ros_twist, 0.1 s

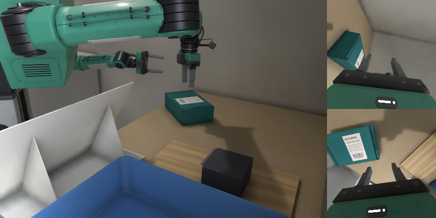R 577 -32 202, 0 -1 -100, 14 -99 0, 60. L 514 266 206, 91 -42 -6, 6 0 100, 60. Base. Camera 298 -1041 511, 16 91 -38, 98 -17 0

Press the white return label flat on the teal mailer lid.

finished: true
